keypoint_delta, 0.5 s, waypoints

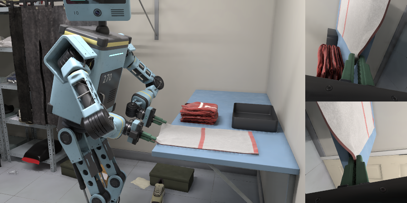R 4 522 1293, 92 31 -26, 29 -95 -10, 3. L 65 525 1548, 91 31 -28, -30 95 7, 9. Base. Camera 1361, 0 25 97, 100 0 0

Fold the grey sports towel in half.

R527427484480541520484553516 L538426495472541494479554495 B500500500
